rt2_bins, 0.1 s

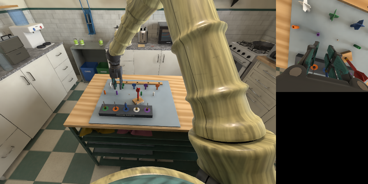R 787 -147 128, -2 0 -100, -42 -91 1, 28. Base. Head -23 41. Camera 128 -33 635, 70 -29 -66, -38 -92 0

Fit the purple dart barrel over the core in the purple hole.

0 141 129 120 128 128 128 190 128 128 128 128 128
